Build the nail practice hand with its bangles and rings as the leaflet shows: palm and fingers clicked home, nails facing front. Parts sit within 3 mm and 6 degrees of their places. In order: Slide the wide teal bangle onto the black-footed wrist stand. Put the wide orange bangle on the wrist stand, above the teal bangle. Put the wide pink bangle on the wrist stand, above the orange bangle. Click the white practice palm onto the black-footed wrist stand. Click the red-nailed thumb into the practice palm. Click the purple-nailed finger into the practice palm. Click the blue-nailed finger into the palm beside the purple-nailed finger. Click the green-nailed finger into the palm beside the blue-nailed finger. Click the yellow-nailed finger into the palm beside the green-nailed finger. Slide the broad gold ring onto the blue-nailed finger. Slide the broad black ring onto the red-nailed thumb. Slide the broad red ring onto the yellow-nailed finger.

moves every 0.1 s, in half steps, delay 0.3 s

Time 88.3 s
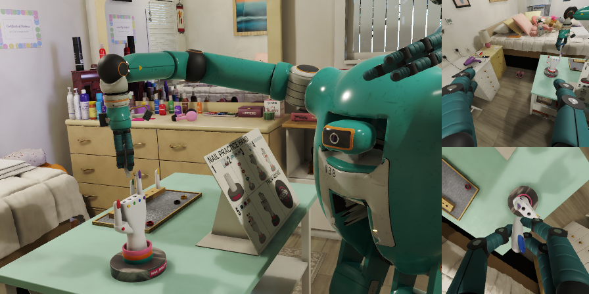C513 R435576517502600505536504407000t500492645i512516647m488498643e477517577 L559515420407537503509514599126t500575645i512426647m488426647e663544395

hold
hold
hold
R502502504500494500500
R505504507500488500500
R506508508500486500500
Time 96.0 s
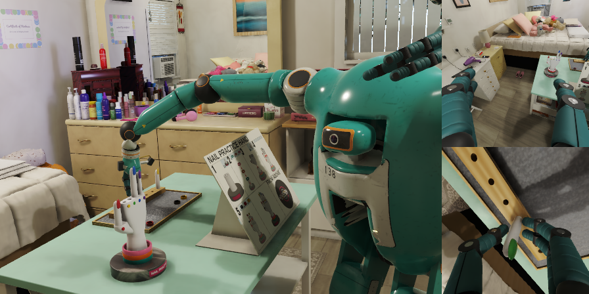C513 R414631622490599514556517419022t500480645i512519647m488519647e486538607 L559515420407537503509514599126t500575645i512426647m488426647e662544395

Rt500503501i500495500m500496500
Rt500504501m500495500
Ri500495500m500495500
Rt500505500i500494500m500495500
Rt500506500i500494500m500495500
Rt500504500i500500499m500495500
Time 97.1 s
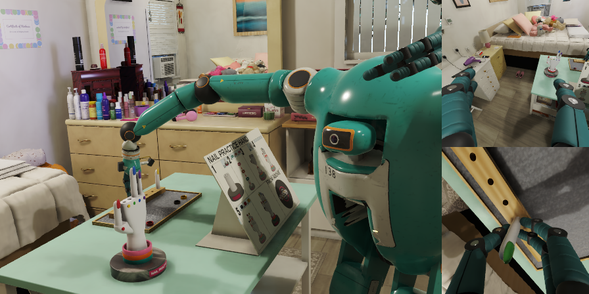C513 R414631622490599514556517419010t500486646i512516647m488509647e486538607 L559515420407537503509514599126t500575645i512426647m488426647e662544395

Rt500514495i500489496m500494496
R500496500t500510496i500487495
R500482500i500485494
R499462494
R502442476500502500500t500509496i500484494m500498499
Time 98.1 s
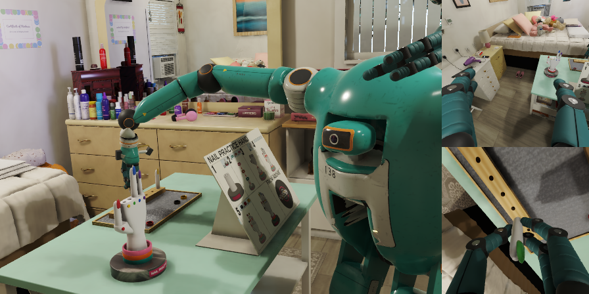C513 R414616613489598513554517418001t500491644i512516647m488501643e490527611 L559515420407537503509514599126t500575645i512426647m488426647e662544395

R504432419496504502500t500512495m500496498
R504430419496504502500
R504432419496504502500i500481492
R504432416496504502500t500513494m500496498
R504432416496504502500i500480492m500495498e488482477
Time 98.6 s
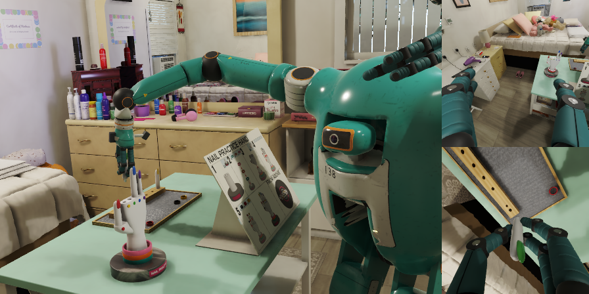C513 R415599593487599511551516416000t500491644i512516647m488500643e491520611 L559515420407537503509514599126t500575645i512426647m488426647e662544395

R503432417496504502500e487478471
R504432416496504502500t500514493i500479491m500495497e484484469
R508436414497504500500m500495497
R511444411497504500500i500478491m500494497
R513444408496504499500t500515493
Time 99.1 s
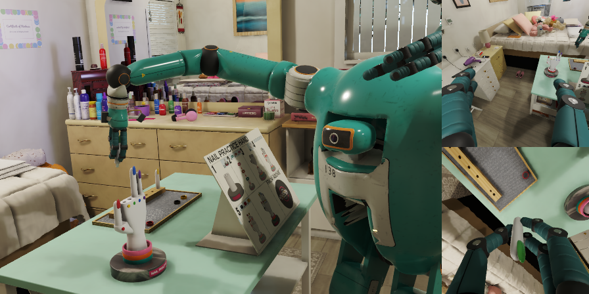C513 R415580570484598508547514413000t500491644i512516647m488499643e489515606 L559515420407537503509514599126t500575645i512426647m488426647e663544395

R520456403497504495500i500478490
R524466401498504493500i500477490m500494497
R530478400498504493500t500516492
R535494400498504490500
R540508404497504487500e482498436
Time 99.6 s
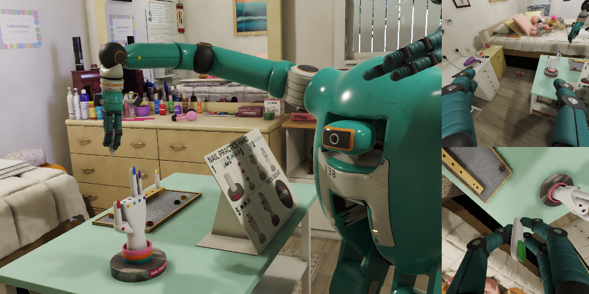C513 R419566545486599505544511411000t500491644i512516647m488499643e483513595 L559515420407537503509514599126t500575645i512426647m488426647e662544395

R543518406499504486500
R543526409499504486500
R540540416499504486500
R523556446
R508570478
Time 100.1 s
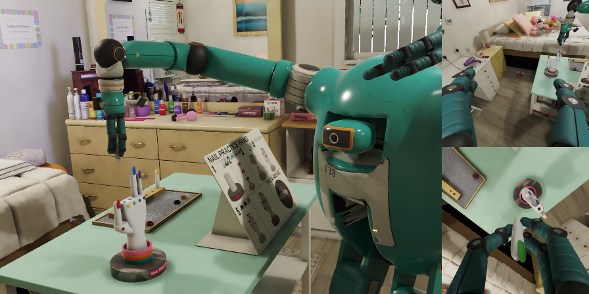C513 R430567519497600504542505409000t500491644i512516647m488499643e478512578 L559515420407537503509514599126t500575645i512426647m488426647e663544395

R501566498
R499548502498500499500
R500524500
hold
Ri500476489
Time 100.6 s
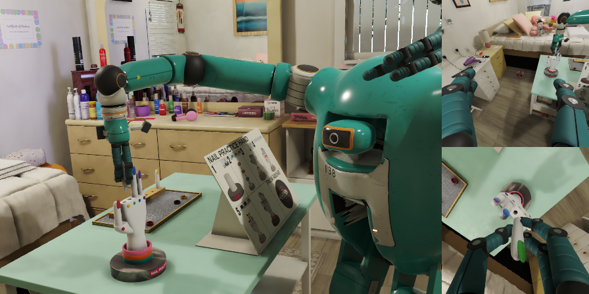C513 R435582510502600504540503409000t500491644i512516647m488499643e475519570 L559515420407537503509514599126t500575645i512426647m488426647e663544395

hold
R500500503
R504502508500498503500
R507506511499498504500
R507510511499498504500
R503512505
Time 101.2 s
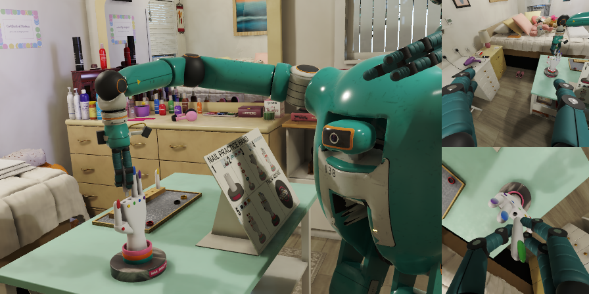C513 R435584510502600503540502408000t500491644i512516647m488499643e475520570 L559515420407537503509514599126t500575645i512426647m488426647e663544395

R502512501
R500510500
R500510500
R500510500
hold
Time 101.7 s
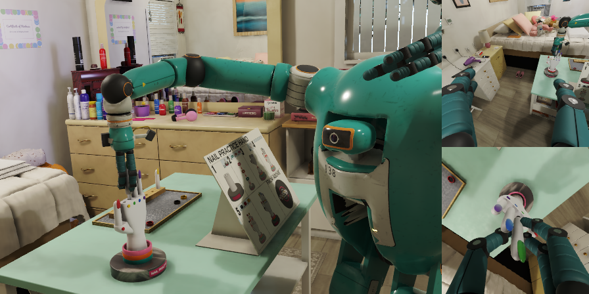C513 R436586512499600503541503409000t500491644i512516647m488499643e476520574 L559515420407537503509514599126t500575645i512426647m488426647e663544395

R500502500
hold
hold
R500506500
R500514500
R500518500t500515493i500475488
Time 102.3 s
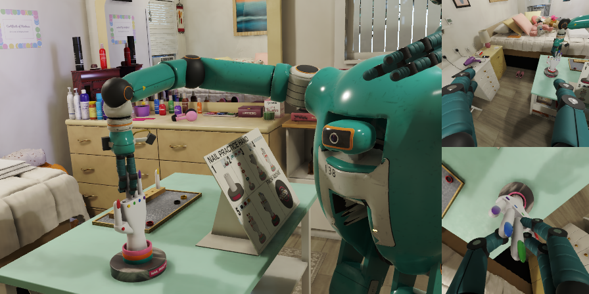C513 R436588512499600503542503409000t500491644i512516647m488499643e475521574 L559515420407537503509514599126t500575645i512426647m488426647e663544395

R500516500
R499520502
R499524502
R499522502503500500500
Rt500518490i500481492m500494496
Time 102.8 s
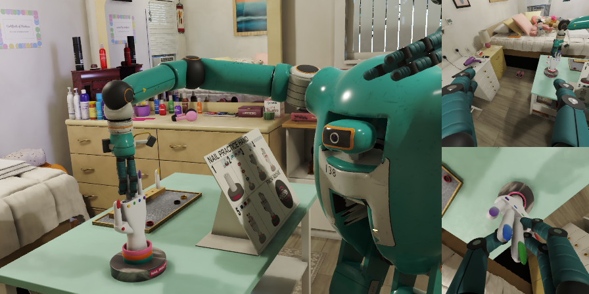C513 R436590511499600502541503409000t500491644i512516647m488498643e475522574 L559515420407537503509514599126t500575645i512426647m488426647e663544395

R499512502
R499506502
R500500500
R500498500
R500498500
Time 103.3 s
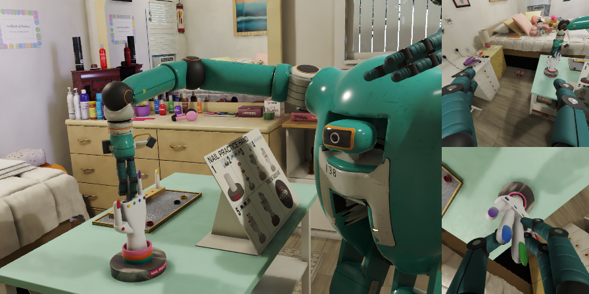C513 R436590512499600503541503409000t500492644i512517647m488498642e475522573 L559516420407537503509514599126t500575645i512426647m488426647e663544395

R500498500
R500498500
hold
Rt500513494i500484495m500495498
R500500500t500505498i500494498m500498499
Rt500499500i500501500m500501500
Rt500498500i500502500m500502500
R500498500t500497500i500503500m500503500
R500482500t500496500i500504500m500504500
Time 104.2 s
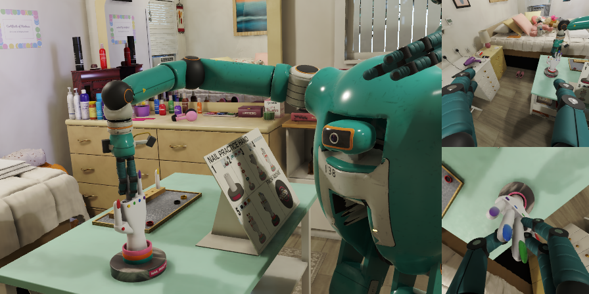C513 R436590512499600503541503409002t500490644i512518647m488500643e475522574 L559515420407537503509514599126t500575645i512426647m488426647e663544395

R500460500t500493500i500506499m500514502
R502432501t500493501i500502499m500515503
R503412503t500494501i500499499m500513503e509458502
R507400513500500503500i500496500m500508502
R510406532499498507500i500496500
R518426561497498516500t500499500
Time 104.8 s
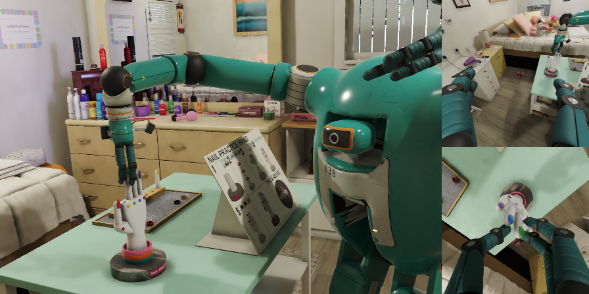C513 R436579512499600503541504409018t500483645i512523647m488513645e476519574 L559515420407537503509514599126t500575645i512426647m488426647e663544395

R526460588498498522500
R528488602499498523500
R523506604499498520500
R515520605501498514500m500501500
R507528606502496510500
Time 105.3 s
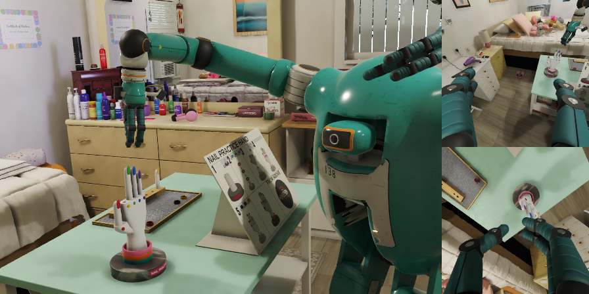C513 R440560526486599502542508410021t500480645i512519646m488518646e482509589 L559515420407537503509514599126t500575645i512426647m488426647e662544395

R501534607
R498538604502496501500
R495540601503496500500
R492540602504496498500
R489542599504498498500
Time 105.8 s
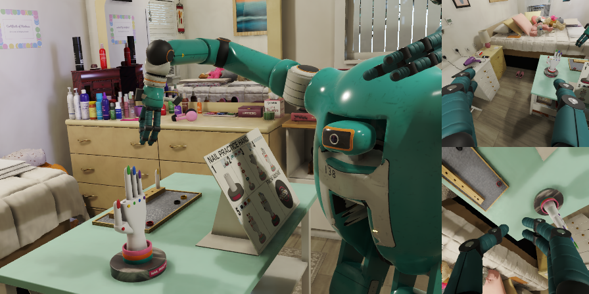C513 R442566555475597502543513411022t500480645i512519646m488519646e498510615 L559515420407537503509514599126t500575645i512426647m488426647e662544395

R489544599504498498500
R489546599505498497500
R486544600504496495500
R484546598505496494500e517506514
R486546597505498494500
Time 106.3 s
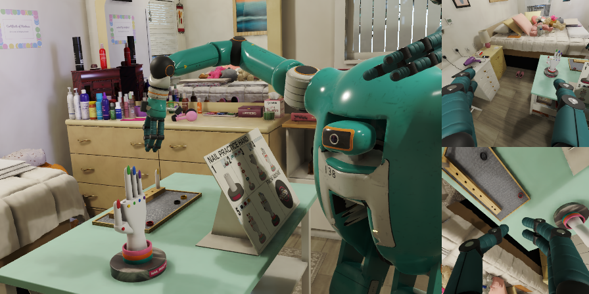C513 R440577582477597504547515413022t500480645i512519646m488519646e511510626 L559515420407537503509514599126t500575645i512426647m488426647e662544395

R486544597504498495500
R486546600504498495500
R486544600505496497500
R486546597505496497500
R486546597504496495500
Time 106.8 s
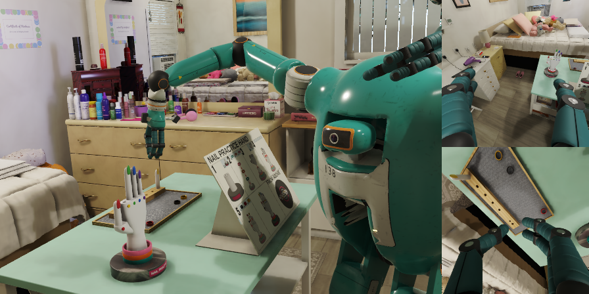C513 R437590609482598507550516415022t500480645i512519646m488519646e515510629 L559515420407537503509514599126t500575645i512426647m488426647e662544395

R486544597504498495500
R486544597505498497500
R486546597505496497500
R485542594504496495500
R486538587505498497500
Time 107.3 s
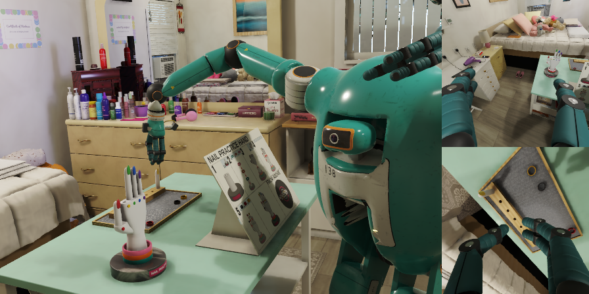C513 R433602636486599510553516417022t500480645i512519646m488519646e511512627 L559515420407537503509514599126t500575645i512426647m488426647e662544395

R488528565504498498500
R492518542503498500500
R495508522503498500500
hold
hold
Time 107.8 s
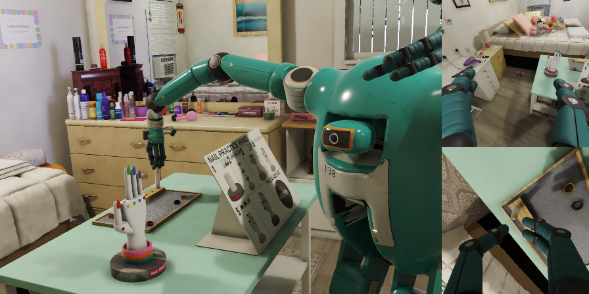C513 R430612657490599513556517419022t500480645i512519646m488519646e498521619 L559515420407537503509514599126t500575645i512426647m488426647e662544395

hold
R502518501
R503538500
R500560497
R497570497
R498564499
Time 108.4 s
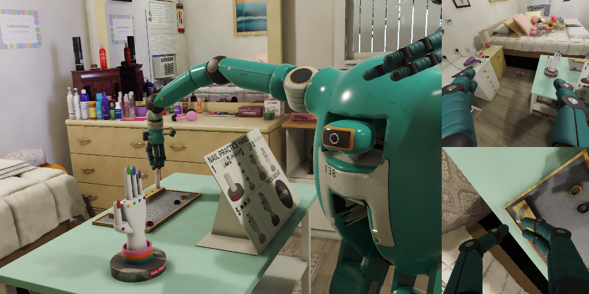C513 R430614659490598514556517419022t500480645i512519646m488519646e496524618 L559515420407537503509514599126t500575645i512426647m488426647e662544395

R499546502
R500522500
hold
hold
R500500500
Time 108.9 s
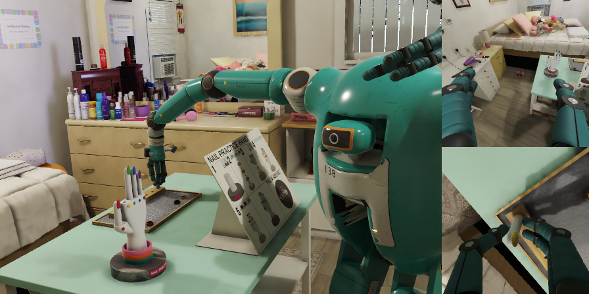C513 R431629659490599514556517419022t500480645i512519646m488519646e492536615 L559515420407537503509514599126t500575645i512426647m488426647e662544395

Rt500504500i500496500m500497500
Rt500505500i500495500m500496500
hold
Rt500505500i500495500m500496500
Rt500505500i500495500m500496500
Rt500499500i500501500m500496500
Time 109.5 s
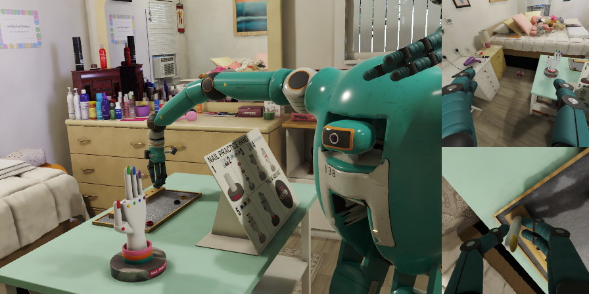C513 R431630659490598514556517419017t500483645i512517647m488517646e492536615 L559515420407537503509514599126t500575645i512426647m488426647e662544395

Rt500499500m500496501
Ri500500499m500496500
Rm500495500
Rm500494500
hold
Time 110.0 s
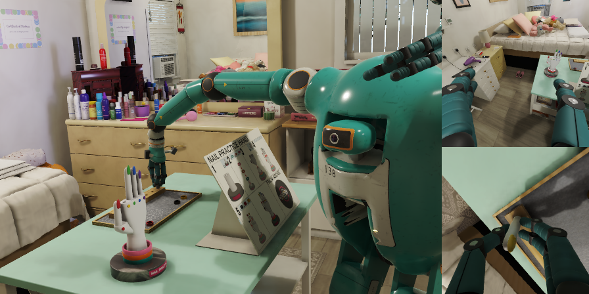C513 R431630659490599514556517419012t500485646i512516647m488512646e492536615 L559515420407537503509514599126t500575645i512426647m488426647e662544395

Rt500505498i500496499m500498499
Rt500513495i500490497m500493496
Rt500520491i500485494m500488493
R500498500t500518491i500483493
R500482500t500517492i500480492m500491496
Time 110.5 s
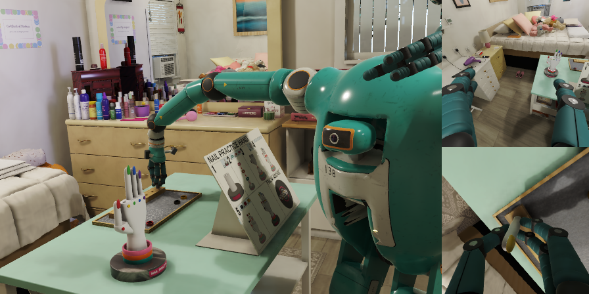C513 R431630659490598514556517419008t500486645i512515647m488505647e492536615 L559515420407537503509514599126t500575645i512426647m488426647e662544395

R498462499t500515492i500479491
R499436492
R499418479498502499500
R495412462
R490418443498502499500
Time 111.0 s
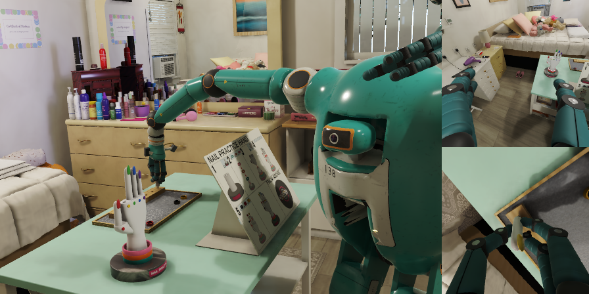C513 R430626659490598514556517419000t500492644i512516647m488498643e493533616 L559515420407537503509514599126t500575645i512426647m488426647e662544395

R486426429498502499500
R482432421497504497500
R482436418
R483436416498502499500
R482436418498504499500
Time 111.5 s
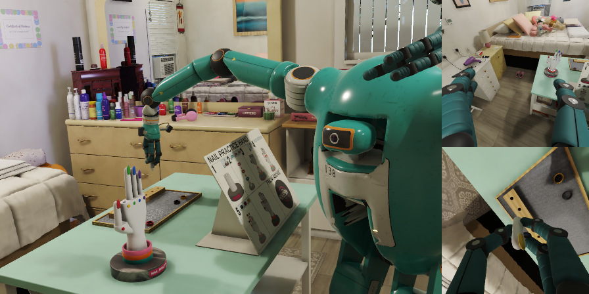C513 R428604646490599514555517418000t500492644i512516647m488498643e500517620 L559515420407537503509514599126t500575645i512426647m488426647e662544395

R480436417497504497500t500514493i500478490
R480436414
R481436415498502499500
R483436416497504500500
R482436418
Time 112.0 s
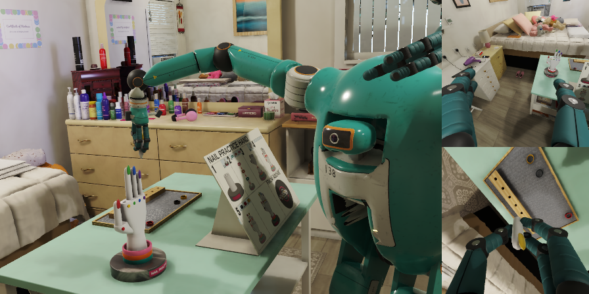C513 R422587624491599512552515416000t500492644i512516647m488498643e501514620 L559515420407537503509514599126t500575645i512426647m488426647e662544395

R480436417497502497500
R479436415497504497500e466486449
R481438415e466482449
R484438415498502499500e469478446
R487446412498502499500e471476440
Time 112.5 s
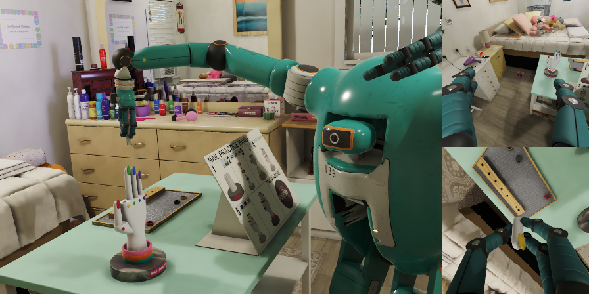C513 R417569601492599510550513415000t500492644i512516647m488498643e495512612 L559515420407537503509514599126t500575645i512426647m488426647e662544395

R488446407498504499500e471482435
R491452403498504499500e475480433
R497464402497504497500e479482434
R502472399t500513494i500477489e479486437
R508480395498504499500
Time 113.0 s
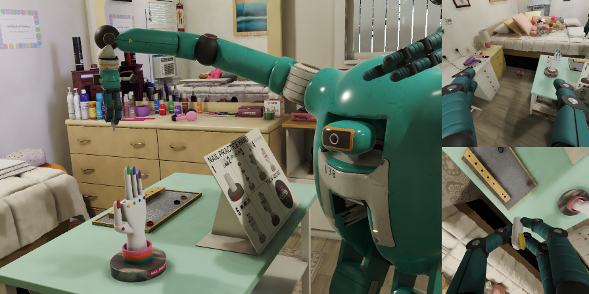C513 R412553577493599509548511413000t500492644i512516647m488498643e487506597 L559515420407537503509514599126t500575645i512426647m488426647e662544395

R516496395498504496500
R522508397497504497500
R528524402497504497500
R533534406
R538542409498502496500
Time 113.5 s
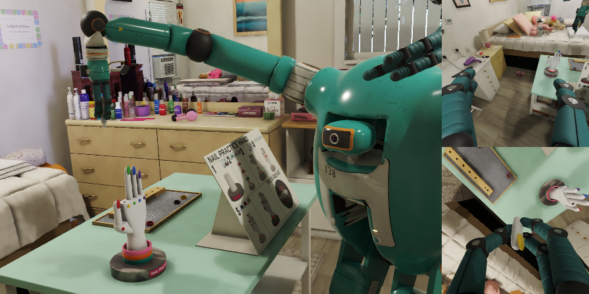C513 R414547550495600507544509411000t500491644i512515647m488498643e482503580 L559515420407537503509514599126t500575645i512426647m488426647e662544395

R539546414498504496500
R539550414498504496500
R539550414497502497500
R537554419497502497500
R532558428498502496500
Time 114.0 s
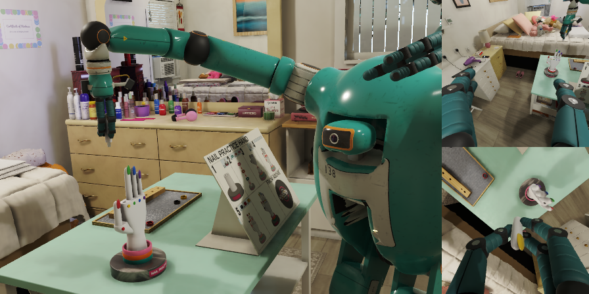C513 R423557524498600506542506409000t500491644i512515647m488498643e479505572 L559515420407537503509514599126t500575645i512426647m488426647e662544395

R521570455
R507576482
R500564497
R500546500
R500522500
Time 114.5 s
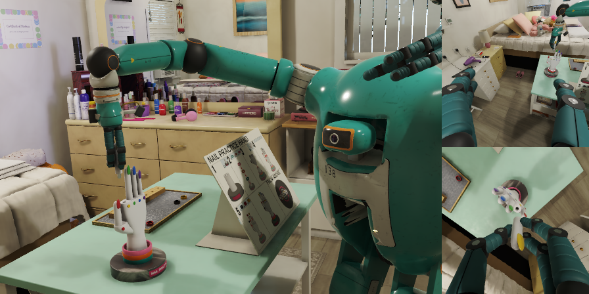C513 R432572505501600505540504409000t500491644i512515647m488498643e477511563 L559515420407537503509514599126t500575645i512426647m488426647e662544395

R499508502
hold
hold
R502500504500496500500t500513494i500476488
R505502507502490501500
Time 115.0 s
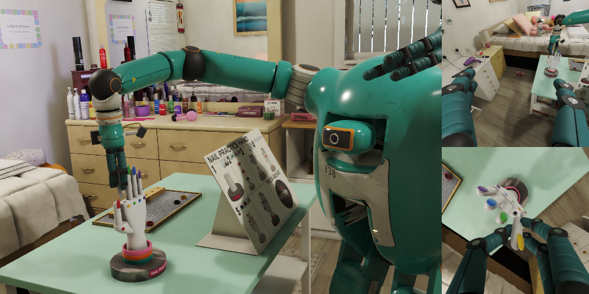C513 R432583505501600504540503409000t500491644i512515647m488498643e476515563 L559515420407537503509514599126t500575645i512426647m488426647e662544395

R506510508502490501500
R505516507500492500500
R502514504
R502510501500498500500
R500510500
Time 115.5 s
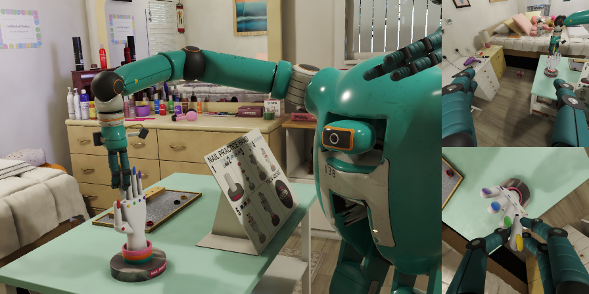C513 R433584506501600505546504411000t500491644i512515646m488498643e476515565 L559515420407537503509514599126t500575645i512426647m488426647e662544395

R499510502
R500508500
R500502500
hold
hold
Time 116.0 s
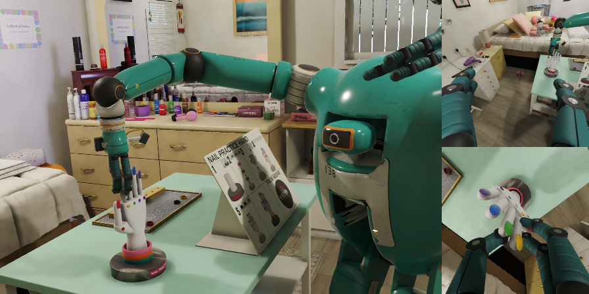C513 R433587507501600505547504412000t500491644i512515646m488498643e475516565 L559515420407537503509514599126t500575645i512426647m488426647e662544395

R500506500
R500514500
R500518500
R500516500
R499518502
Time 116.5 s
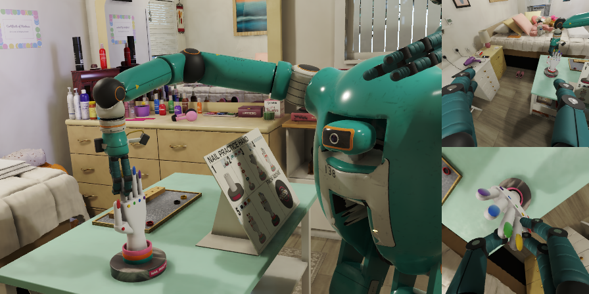C513 R433588507501600505547504412000t500491644i512515646m488498643e475517565 L559515420407537503509514599126t500575645i512426647m488426647e662544395

R499522502
hold
hold
R499510504
R499502504
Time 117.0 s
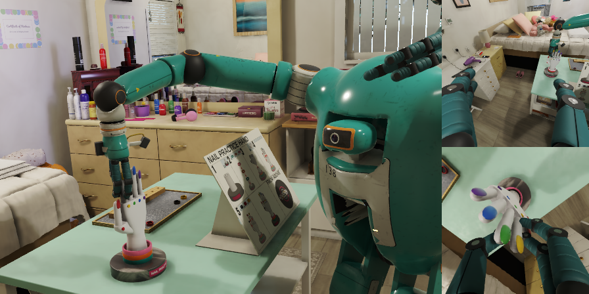C513 R433590506500600504547504412000t500490644i512514645m488497643e475518565 L560515420407537503509514599126t500575645i512426647m488426647e663544395

R499498504
R500496503
R500496503
hold
hold
hold
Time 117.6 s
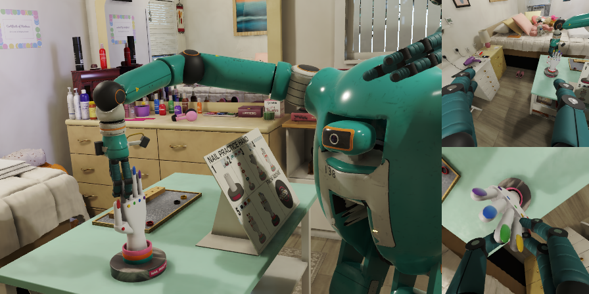C513 R434589506501600505547504412000t500490644i512514646m488497643e475517565 L559515420407537503509514599126t500575645i512426647m488426647e662544395

Rt500507497i500488495m500497498
Rt500499500i500499500m500499500
Rt500498500i500501500m500502500
R499496502t500497500i500502500m500503500
R499486502t500497500i500503499m500504500
R500472500t500494500i500506499m500513501
R500452500t500494501i500507500m500516503
R502438501t500495501i500504500m500515503
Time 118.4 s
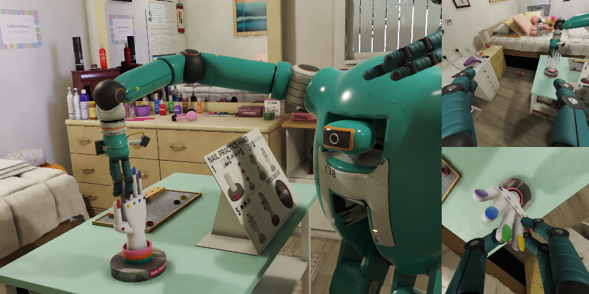C513 R434589507501600505547504412003t500488645i512518647m488499643e475517565 L559515420407537503509514599126t500575645i512426647m488426647e662544395

R502430501i500499501m500510503
R503434500t500498500i500495500
R501450498m500503501
R500468500i500497500
R500484500
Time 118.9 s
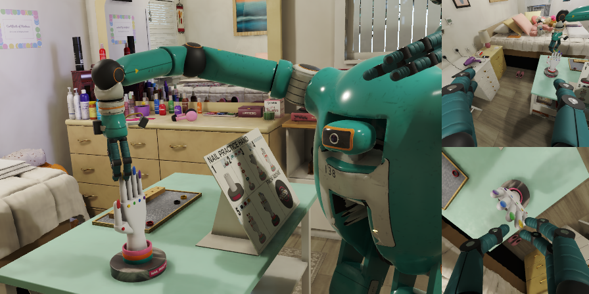C513 R433575507500600505547504412022t500481645i512523646m488516646e477512566 L559515420407537503509514599126t500575645i512426647m488426647e662544395

hold
hold
hold
Rt500497501i500503501m500503501
Rt500484505i500516504m500516504
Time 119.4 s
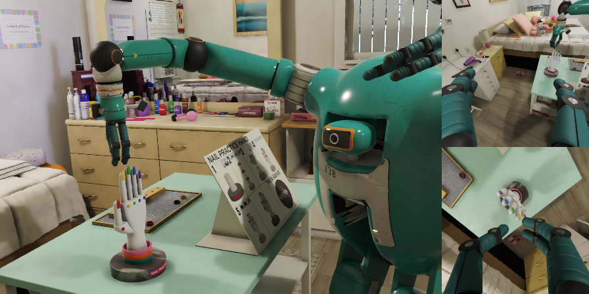C513 R433567507500600505547504412022t500480645i512519647m488518647e477509565 L559515420407537503509514599126t500575645i512426647m488426647e662544395

Rt500464505i500535504m500536504
Rt500456501i500547500m500543501
Rt500462496i500537497m500540496
Ri500525495m500525495
Rt500488496m500513496
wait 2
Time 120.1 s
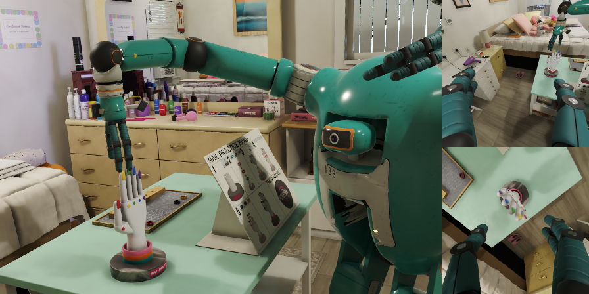C513 R433567507500600505547504412108t500437649i512563650m488561650e477509565 L559515420407537503509514599126t500575645i512426647m488426647e662544395

hold
R508504512499494504500t500505500i500496500m500496500
R517508530498488509500t500513500i500488500m500488500
R528512551498482512500m500488500
R535516567499476514500t500510500i500490500m500489500
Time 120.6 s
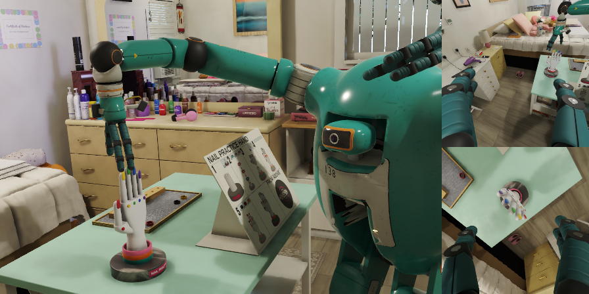C513 R433567507500600505547504412126t500425645i512574647m488574646e477509565 L559515420407537503509514599126t500575645i512426647m488426647e662544395

R539524578499470517500t500507500i500490500m500489500e531492608
R540530584499468514500t500505500i500489500m500488500
R537534587498466512500t500505500i500489500m500489500
R532538591500466510500t500506500i500489500m500489498
R528540592502464507500t500507500i500489496m500488493
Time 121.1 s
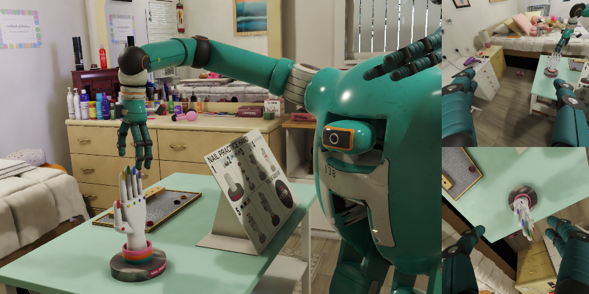C513 R441571521488599502562509422102t500440646i512559647m488558647e482507587 L559515420407537503509514599126t500575645i512426647m488426647e662544395

R527544594502464504500t500508500i500489492m500488489
R524548594503464503500t500509499i500488485m500488486
R519550593504464501500t500509495i500489487m500489490
R515552592504464498500t500509492i500490491m500490494
R512554593504464495500t500509489i500490497m500490498
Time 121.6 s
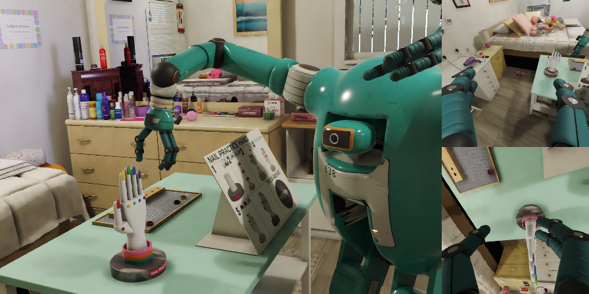C513 R449581545480598496583515446073t500449646i512541644m488538641e496510613 L559515420407537503509514599126t500575645i512426647m488426647e662544395

R508554592507464495500t500512488i500494499m500494500
R507556593507464495500t500510491i500495500m500496500
R506556590507464495500t500508495i500496500
R506556590507464495500t500506499i500497500e526506519
R506556590507464495500t500505500
